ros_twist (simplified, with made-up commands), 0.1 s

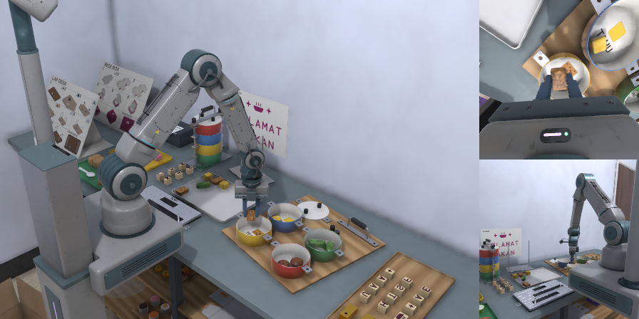R 469 -131 90, 0 0 -100, 67 -74 1, 29. Base. Camera -634 -1107 1091, 64 60 -47, 69 -73 1

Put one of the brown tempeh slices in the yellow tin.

twist: {linear: {x: 0.009, y: 0.002, z: -0.082}, angular: {x: 0.00, y: 0.00, z: 0.00}}
gripper: {position: 0.029}
cmd_vel: {linear: {x: 0.000, y: 0.000}, angular: {z: 0.00}}
